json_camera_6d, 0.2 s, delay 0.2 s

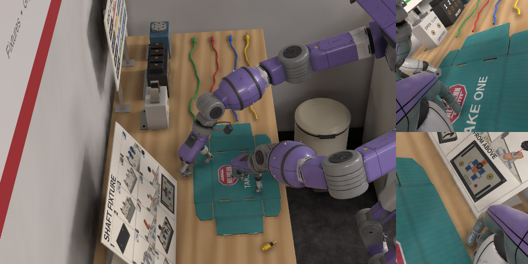R 0 117 2062, 19 65 73, -79 55 -28, 31, tips 15 15 108, 16 78 108, 6 44 74, -10 40 66. L 148 149 1995, 5 73 68, 67 48 -56, 49, tips 14 -2 124, 15 -89 124, 6 -43 75, -10 -41 66. Base. Camera 1498, -6 -73 -68
{"right": {"position": [0.000, 0.117, 2.062], "rotation": [0.589, 0.524, -0.616, -0.786, 0.549, -0.285], "gripper": 0.031, "thumb": [0.015, 0.015, 0.108], "index": [0.016, 0.078, 0.108], "middle": [0.006, 0.044, 0.074], "ring": [-0.010, 0.040, 0.066]}, "left": {"position": [0.148, 0.149, 1.995], "rotation": [0.736, -0.490, 0.467, 0.675, 0.478, -0.562], "gripper": 0.049, "thumb": [0.014, -0.002, 0.124], "index": [0.015, -0.089, 0.124], "middle": [0.006, -0.043, 0.075], "ring": [-0.010, -0.041, 0.066]}, "base": [0.000, 0.000, 0.000]}

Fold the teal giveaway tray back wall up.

{"right": {"position": [0.015, 0.122, 2.067], "rotation": [0.589, 0.526, -0.614, -0.786, 0.550, -0.283], "gripper": 0.032, "thumb": [0.015, 0.015, 0.108], "index": [0.016, 0.079, 0.109], "middle": [0.006, 0.043, 0.074], "ring": [-0.010, 0.040, 0.066]}, "left": {"position": [0.151, 0.167, 2.006], "rotation": [0.735, -0.493, 0.466, 0.676, 0.474, -0.564], "gripper": 0.034, "thumb": [0.015, -0.016, 0.124], "index": [0.015, -0.081, 0.125], "middle": [0.006, -0.043, 0.075], "ring": [-0.010, -0.040, 0.066]}, "base": [0.000, 0.000, 0.000]}
